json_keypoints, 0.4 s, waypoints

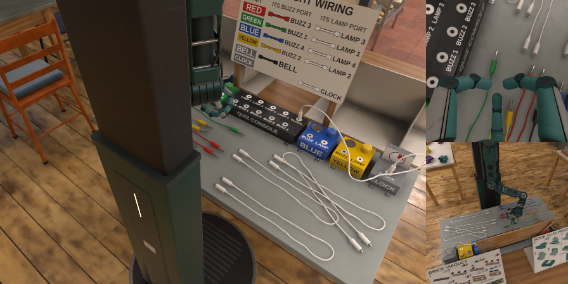R 292 76 62, 2 -49 -87, -98 18 -12, 24, tips 0 -19 136, 18 10 136, -18 10 136. Base. Camera -417 -411 781, 57 43 -70, 60 -80 1
{"arm": {"points": [290.0, 134.8, 166.8, 313.0, 71.8, 64.9, 270.5, 79.7, 59.7], "thumb": [0.0, -19.5, 136.1], "index": [17.6, 10.2, 136.4], "middle": [-17.7, 10.2, 136.0]}, "base": [0.0, 0.0, 0.000]}

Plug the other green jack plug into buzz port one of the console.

{"arm": {"points": [284.3, 141.1, 166.0, 307.3, 85.2, 60.1, 264.9, 76.8, 64.2], "thumb": [0.0, -19.4, 136.1], "index": [17.4, 10.2, 136.4], "middle": [-17.6, 10.3, 136.1]}, "base": [0.1, 0.0, 0.000]}
